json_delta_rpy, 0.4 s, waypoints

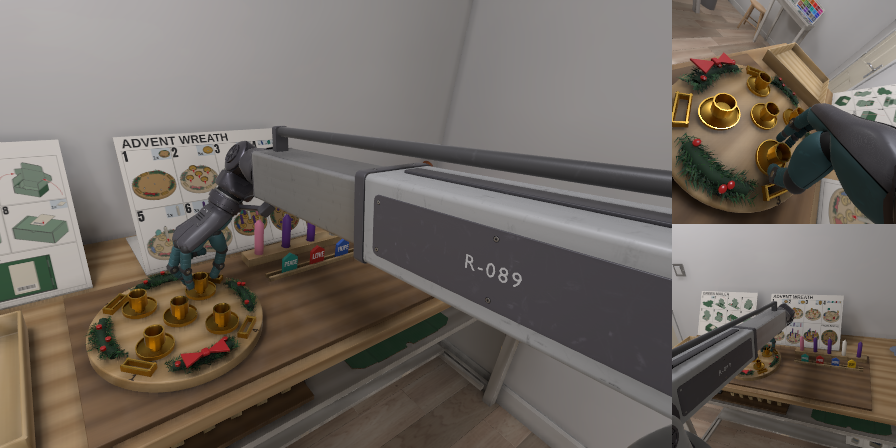R 748 132 71, 2 0 -100, -15 99 -1, 35, tips 15 23 122, 24 72 123, 6 73 123, -8 32 78, -18 32 70. Base. Camera 126 279 493, 73 -53 -43, -54 -84 10

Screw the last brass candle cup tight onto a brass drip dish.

{"arm": {"position": {"x": 1.6, "y": 0.7, "z": 0.6}, "rotation": {"roll": 0.2, "pitch": 0.7, "yaw": 40.9}, "grip": 0.39, "thumb": {"thumb_x": 0.1, "thumb_y": -0.1, "thumb_z": 0.0}, "index": {"index_x": 0.0, "index_y": -0.1, "index_z": 0.0}, "middle": {"middle_x": 0.4, "middle_y": 0.4, "middle_z": 0.1}, "ring": {"ring_x": 0.0, "ring_y": -0.2, "ring_z": -0.9}, "little": {"little_x": 0.3, "little_y": 0.1, "little_z": 0.1}}, "base": {"forward": -0.3, "left": 0.6, "turn_left": 0.0}}
